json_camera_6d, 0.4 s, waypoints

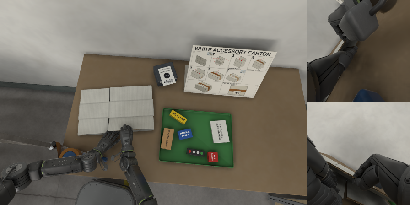R -170 135 1024, -21 -50 84, 4 -87 -50, 0, tips 12 23 103, 17 33 102, 4 37 103, -11 39 103, -24 40 92. L -245 240 1065, 1 21 98, -49 85 -17, 24, tips 47 -88 62, 22 -120 83, 4 -130 84, -14 -122 82, -34 -103 71. Base. Camera 1066, 0 -32 -95
{"right": {"position": [-0.170, 0.135, 1.024], "rotation": [-0.977, 0.072, -0.198, 0.038, -0.866, -0.499], "gripper": 0.000, "thumb": [0.012, 0.023, 0.103], "index": [0.017, 0.033, 0.102], "middle": [0.004, 0.037, 0.103], "ring": [-0.011, 0.039, 0.103], "little": [-0.024, 0.040, 0.092]}, "left": {"position": [-0.245, 0.240, 1.065], "rotation": [0.872, 0.477, -0.109, -0.489, 0.855, -0.174], "gripper": 0.024, "thumb": [0.047, -0.088, 0.062], "index": [0.022, -0.120, 0.083], "middle": [0.004, -0.130, 0.084], "ring": [-0.014, -0.122, 0.082], "little": [-0.034, -0.103, 0.071]}, "base": [0.000, 0.000, 0.000]}

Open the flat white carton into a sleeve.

{"right": {"position": [-0.169, 0.135, 1.025], "rotation": [-0.977, 0.068, -0.200, 0.040, -0.871, -0.490], "gripper": 0.000, "thumb": [0.019, 0.060, 0.083], "index": [0.014, 0.016, 0.090], "middle": [0.005, 0.022, 0.090], "ring": [-0.011, 0.038, 0.103], "little": [-0.023, 0.041, 0.092]}, "left": {"position": [-0.247, 0.242, 1.083], "rotation": [0.874, 0.474, -0.107, -0.486, 0.854, -0.183], "gripper": 0.013, "thumb": [0.047, -0.088, 0.062], "index": [0.022, -0.121, 0.080], "middle": [0.004, -0.127, 0.088], "ring": [-0.015, -0.123, 0.081], "little": [-0.033, -0.103, 0.071]}, "base": [0.000, 0.000, 0.000]}
